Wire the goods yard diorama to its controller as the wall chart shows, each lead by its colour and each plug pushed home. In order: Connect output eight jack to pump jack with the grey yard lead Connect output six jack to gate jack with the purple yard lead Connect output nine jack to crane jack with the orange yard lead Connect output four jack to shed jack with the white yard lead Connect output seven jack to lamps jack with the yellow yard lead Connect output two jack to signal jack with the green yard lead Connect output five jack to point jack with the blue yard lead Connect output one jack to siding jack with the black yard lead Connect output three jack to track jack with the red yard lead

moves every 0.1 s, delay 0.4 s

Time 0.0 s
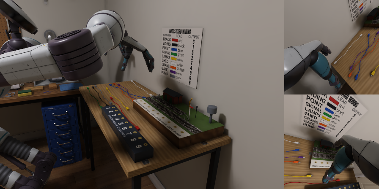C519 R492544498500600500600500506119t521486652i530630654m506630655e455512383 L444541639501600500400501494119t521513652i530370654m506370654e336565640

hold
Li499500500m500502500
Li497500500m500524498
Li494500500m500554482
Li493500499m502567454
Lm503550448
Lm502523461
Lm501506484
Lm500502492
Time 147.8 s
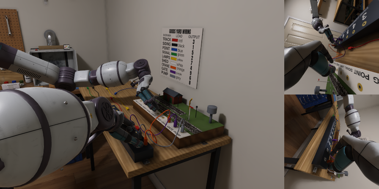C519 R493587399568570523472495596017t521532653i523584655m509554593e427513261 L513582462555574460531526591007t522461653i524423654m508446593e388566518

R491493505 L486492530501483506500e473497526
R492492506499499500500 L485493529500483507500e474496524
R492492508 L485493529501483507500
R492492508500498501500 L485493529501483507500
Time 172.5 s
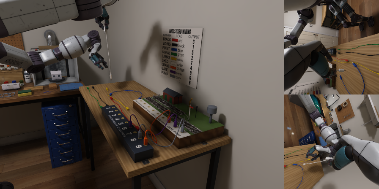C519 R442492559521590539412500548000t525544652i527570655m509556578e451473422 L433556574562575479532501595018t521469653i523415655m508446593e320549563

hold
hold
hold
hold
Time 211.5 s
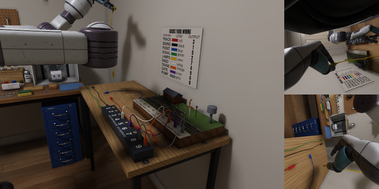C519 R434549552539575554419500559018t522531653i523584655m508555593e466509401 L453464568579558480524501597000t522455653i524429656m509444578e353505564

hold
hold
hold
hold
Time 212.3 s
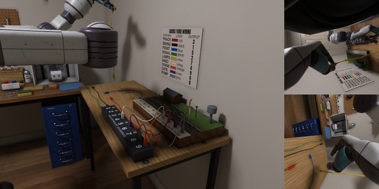C519 R434549552539575554419500559018t522531653i523584655m508555593e466509401 L453464568579558480524501597000t522455653i524429656m509444578e353505564

hold
hold
hold
hold
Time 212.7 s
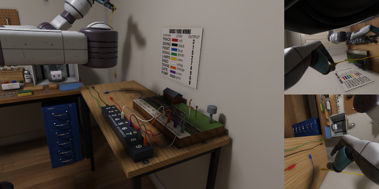C519 R434549552539575554419500559018t522531653i523584655m508555593e466509401 L453464568579558480524501597000t522455653i524429656m509444578e353505564

hold
hold
hold
hold
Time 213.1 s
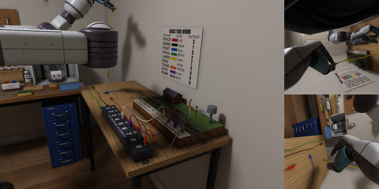C519 R434549552539575554419500559018t522531653i523584655m508555593e466509401 L453464568579558480524501597000t522455653i524429656m509444578e353505564

hold
hold
hold
hold
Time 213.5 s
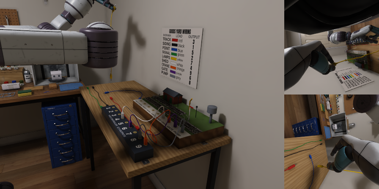C519 R434549552539575554419500559018t522531653i523584655m508555593e466509401 L453464568579558480524501597000t522455653i524429656m509444578e353505564

hold
hold
hold
hold
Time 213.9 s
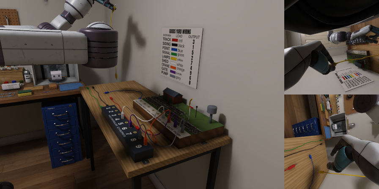C519 R434549552539575554419500559018t522531653i523584655m508555593e466509401 L453464568579558480524501597000t522455653i524429656m509444578e353505564

hold
hold
hold
hold
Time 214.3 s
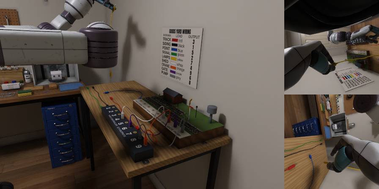C519 R434549552539575554419500559018t522531653i523584655m508555593e466509401 L453464568579558480524501597000t522455653i524429656m509444578e353505564

hold
hold
hold
hold
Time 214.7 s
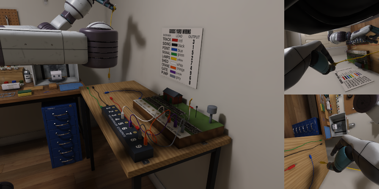C519 R434549552539575554419500559018t522531653i523584655m508555593e466509401 L453464568579558480524501597000t522455653i524429656m509444578e353505564

hold
hold
hold
hold
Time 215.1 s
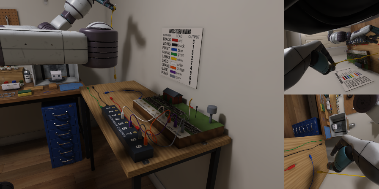C519 R434549552539575554419500559018t522531653i523584655m508555593e466509401 L453464568579558480524501597000t522455653i524429656m509444578e353505564

hold
hold
hold
hold
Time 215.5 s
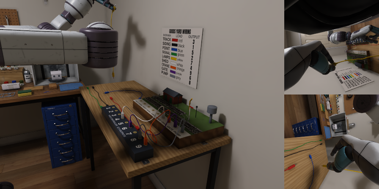C519 R434549552539575554419500559018t522531653i523584655m508555593e466509401 L453464568579558480524501597000t522455653i524429656m509444578e353505564

hold
hold
hold
hold
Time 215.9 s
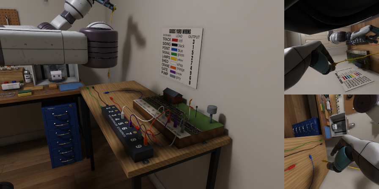C519 R434549552539575554419500559018t522531653i523584655m508555593e466509401 L453464568579558480524501597000t522455653i524429656m509444578e353505564

hold
hold
hold
hold
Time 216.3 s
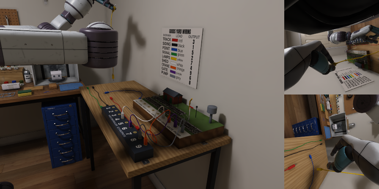C519 R434549552539575554419500559018t522531653i523584655m508555593e466509401 L453464568579558480524501597000t522455653i524429656m509444578e353505564

hold
hold
hold
hold
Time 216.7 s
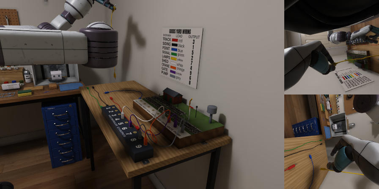C519 R434549552539575554419500559018t522531653i523584655m508555593e466509401 L453464568579558480524501597000t522455653i524429656m509444578e353505564

hold
hold
hold
hold
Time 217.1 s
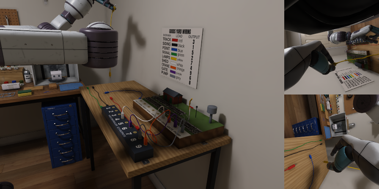C519 R434549552539575554419500559018t522531653i523584655m508555593e466509401 L453464568579558480524501597000t522455653i524429656m509444578e353505564

hold
hold
hold
hold
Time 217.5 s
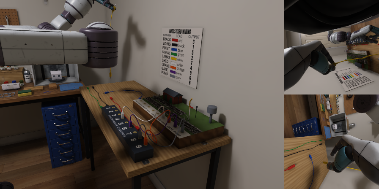C519 R434549552539575554419500559018t522531653i523584655m508555593e466509401 L453464568579558480524501597000t522455653i524429656m509444578e353505564

hold
hold
hold
hold
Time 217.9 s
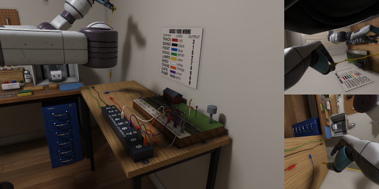C519 R434549552539575554419500559018t522531653i523584655m508555593e466509401 L453464568579558480524501597000t522455653i524429656m509444578e353505564

hold
hold
hold
hold
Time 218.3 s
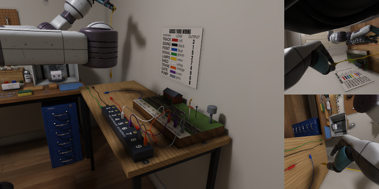C519 R434549552539575554419500559018t522531653i523584655m508555593e466509401 L453464568579558480524501597000t522455653i524429656m509444578e353505564

hold
hold
hold
hold
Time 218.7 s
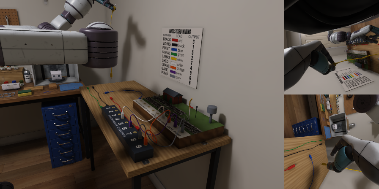C519 R434549552539575554419500559018t522531653i523584655m508555593e466509401 L453464568579558480524501597000t522455653i524429656m509444578e353505564

hold
hold
hold
hold
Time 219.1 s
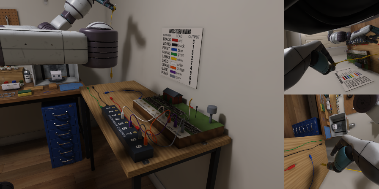C519 R434549552539575554419500559018t522531653i523584655m508555593e466509401 L453464568579558480524501597000t522455653i524429656m509444578e353505564

hold
hold
hold
hold
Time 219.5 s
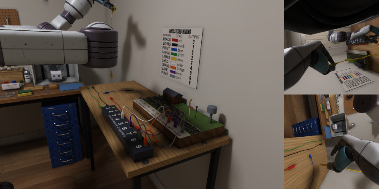C519 R434549552539575554419500559018t522531653i523584655m508555593e466509401 L453464568579558480524501597000t522455653i524429656m509444578e353505564

hold
hold
hold
hold
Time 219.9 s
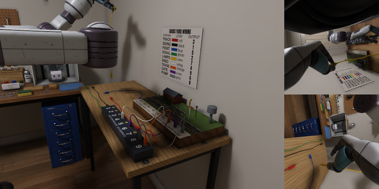C519 R434549552539575554419500559018t522531653i523584655m508555593e466509401 L453464568579558480524501597000t522455653i524429656m509444578e353505564

hold
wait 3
R504512504507496497500
R509523509513492494500
R512531510515491493500
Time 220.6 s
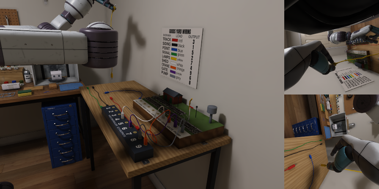C519 R434549552539575554419500559018t522531653i523584655m508555593e466509401 L453464568579558480524501597000t522455653i524429656m509444578e353505564

R513528511515491493500e498535490
R511529511515491493500e496536491
R510528511516491493500e493543493
R510528511515491494500
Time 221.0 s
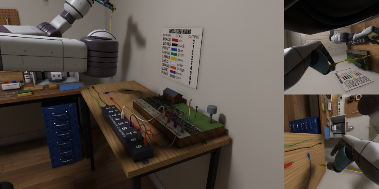C519 R437556556538563567414498551018t522531653i523584655m508555593e467519398 L453464568579558480524501597000t522455653i524429656m509444578e353505564

R512524511513492494500
R511518514509495496500
R509511517
R507502517
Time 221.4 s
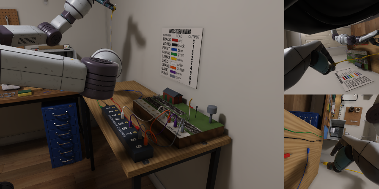C519 R441567561533544584408496538018t522531653i523584655m508555593e463538395 L453464568579558480524501597000t522455653i524429656m509444578e353505564

R505498514
R504497509
hold
hold
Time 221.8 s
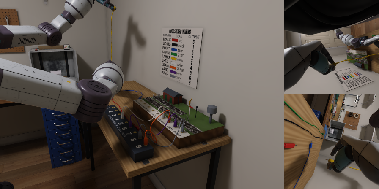C519 R445572568530536588406496534018t522531653i523584655m508555593e456552400 L453464568579558480524501597000t522455653i524429656m509444578e353505564

hold
hold
hold
hold
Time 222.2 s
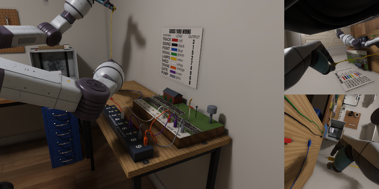C519 R447571570530536588406496534018t522531653i523584655m508555593e455551402 L453464568579558480524501597000t522455653i524429656m509444578e353505564

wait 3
R500498501494500501500t500504500i500496500e506479505
R500495501488500502500t500503499i500497499
R501492501485500503500t500510498i501490498m500500497
R501497501484500503500t500502500i500498500m500499500
R502494502484500503500t500502500i500498500
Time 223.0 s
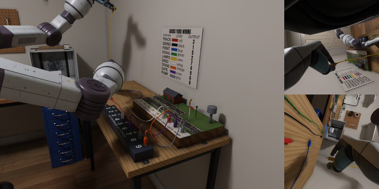C519 R446572570530537588406496534018t522531653i523584655m508555593e456549403 L453464568579558480524501597000t522455653i524429656m509444578e353505564

R501494502484500503500t501508498i501492498m500500498
R501494501485500503500t500499501i500501501m500501501
R500494501486500503500t500504499i500496499m500500499e495472521
R501496501490500502500t499495502i499506502m500500502
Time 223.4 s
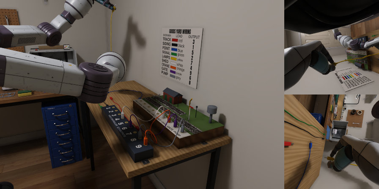C519 R447570570529555578406500534008t522538652i524578654m508554592e458533410 L453464568579558480524501597000t522455653i524429656m509444578e353505564

hold
hold
Rt500501500i500499500
Rt500506500i501494500
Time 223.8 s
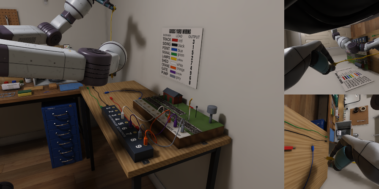C519 R447568570526571565406504534004t522540652i524575654m509554592e456523418 L453464568579558480524501597000t522455653i524429656m509444578e353505564

hold
Rt500505500i501494500
Rt500505500i501494500
Rt500501500i500497500
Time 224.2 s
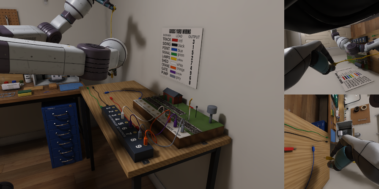C519 R447568570526573564406504534008t521538653i523578655m509554593e456523418 L453464568579558480524501597000t522455653i524429656m509444578e353505564

Rt501508497i501491497m500500499
Rt502517494i503484493m500499496
Rt503523491i504479491
Rm500500496
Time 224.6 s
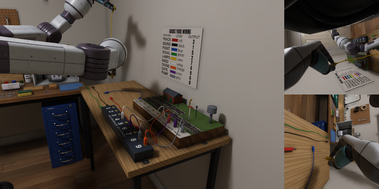C519 R447568570526573564406504534000t521543654i524572656m509554593e456523418 L453464568579558480524501597000t522455653i524429656m509444578e353505564

Ri503479492m500500496
Rt503521493m500500496
Rm500500496
R499499499 L499502501t503481494i503518494m500500501
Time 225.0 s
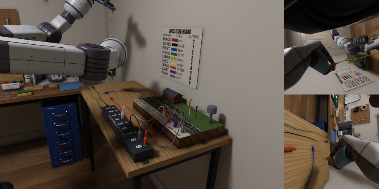C519 R447568570526573564406504534000t521545653i525571655m509554589e456523418 L453464568579558480524501597000t522455653i524429656m509444578e353505564

R496490492499501500500t504520493m500500496 L494510508t504477492i504523491
R493480484498502501500 L489520517500501501500t504476492
R490470477497502502500m500500496 L483528524500502501500i504524490
R487466474497502503500e515473478 L481534526501502502500e474507508
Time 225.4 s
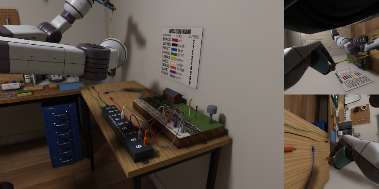C519 R447568570526573564406504534000t521545653i526571655m509554584e456523418 L453464568579558480524501597000t522455653i524429656m509444578e352505564

R487464472497502502500m500501498e514469478 L480536529501502502500i502525490m500500499e471505509
R486463472496501502500e512469478 L479536530501502502500e477507506
R486463472496501503500e509471480 L480538528500502502500e484511505
R488462473496502503500e508471481 L482539527500502502500e480507504
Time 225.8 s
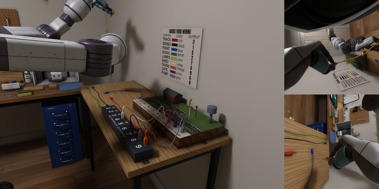C519 R444559563526575561407503536000t521545653i526571655m509554580e462514410 L448473576578559478526501597000t522454653i528429656m509444579e345509567

R490460476496502503500e505471484 L484542523501502502500e477505505
R490457480496502503500e503471489 L485544519501502502500e480509503
R492454486496502503500e500471494 L488547511501502502500e483517501
R495452492496502503500t505520493m500501500e497471500 L493549504501502502500t506477491i504524491e485520500
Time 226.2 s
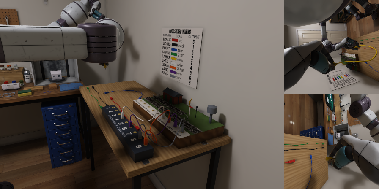C519 R438544550526578557408503539000t521545653i526571655m509555579e467501401 L439489588576561477529501596000t521454653i524428656m509444578e336513569

R500452500496502503500e494472507 L499550495501501502500e485521500
R503453506496502503500e490473514 L504549487500501502500e487520500
R506454513496502502500e487474520 L507546480500502502500
R508456518496502502500e484476525 L509543476501502502500
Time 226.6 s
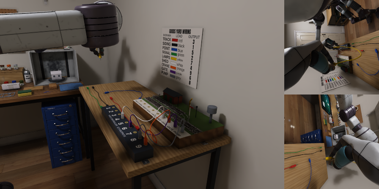C519 R434525542525582552409501542000t521545653i526571655m509555579e467488397 L433509594574563475532500595000t521454653i524428656m509444578e328519570

R509456523497502502500e481478530 L512540473501502502500
R510458524497503502500e478476533 L513539472500502502500
R509462522497503502500e477475530 L512537473500502501500
R508467520497502501500e474469525 L511534476500502501500
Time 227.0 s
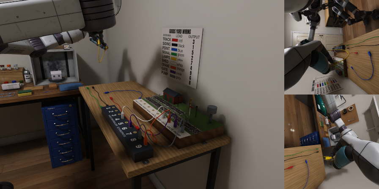C519 R436506545523586546410501544000t521545653i526571655m509556579e462477405 L435529588571565474534500594000t522453653i524428656m509444578e322528569

R507471516498502501500e476470520 L509526480500502501500
R505477512e480476516 L506521484t503483494i503519493
R503486507500501500500e487483509 L503510491t501494498i501507498
R501495502t506520493e495493503 L501505496t500501500i500499500
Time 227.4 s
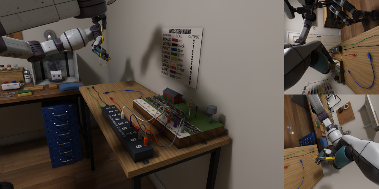C519 R440489555521589541412499547000t521545653i526571655m509556579e452467418 L440546577569567473536500593000t522453653i524428656m509444578e321534567

hold
Lt500501500i500499500
hold
Lt500502500i500498500
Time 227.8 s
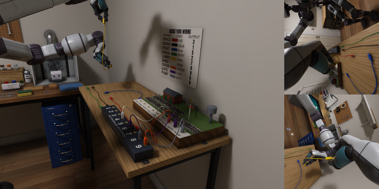C519 R441481559521590538412500548000t521545653i526571655m509556579e445460422 L442553571568567472538501593000t522454653i524427656m509444578e321537567

Lt500507500i499494499m500502503
Lt500511500i499491498m500501505
Lt500512500i499491499m500501510
Lt499507500
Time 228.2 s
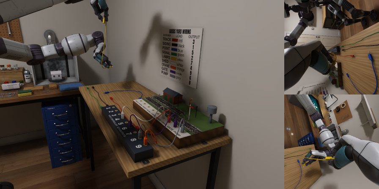C519 R441481559521590539413500549000t523545653i526571655m509556579e446460422 L443553571568567472538501593001t522456653i524425656m509444578e322537567

Li500498500m500500505
L499500500m499500503
L494499503501499502500m499500503
L487497506501499503500
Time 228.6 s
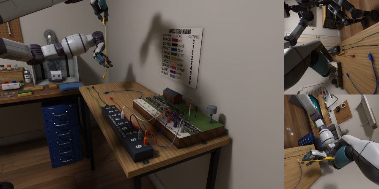C519 R441481559521590539413500548000t523545653i526571655m509556579e446460422 L443553571568567472538501593016t522467653i523416655m509446585e322537567

R500500500 L480495508501498504500m500500503
L476496508502498505500
L476497507502497505500
L478499506502498504500
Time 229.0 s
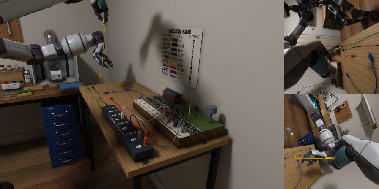C519 R441481559521590539413500549000t523545653i526571655m509556579e446460422 L441553572567569473537501593018t521469653i523415655m508446590e320536567

L486500503501499503500
hold
hold
hold
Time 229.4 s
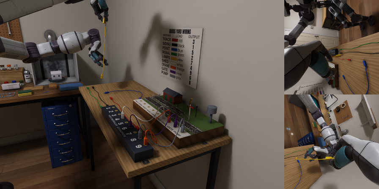C519 R441481559521590539413500548000t523545653i526571655m509556579e446460422 L431551575564574477533501594018t521469653i523415655m508446592e311533568

hold
hold
hold
hold
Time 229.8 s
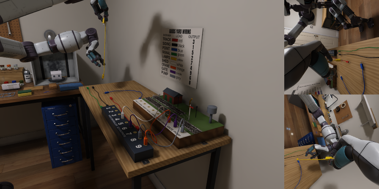C519 R441481559521590539413500549000t523545653i526571655m509556579e446460422 L429552575562575478533501594018t521469653i523415655m508446592e310533568

hold
hold
hold
hold
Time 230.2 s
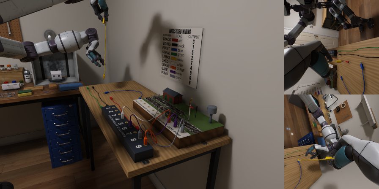C519 R441481559521590539413500548000t523545653i526571655m509556579e446460422 L429551575562575478533501594018t521469653i523415655m508446592e310533568

hold
hold
hold
hold
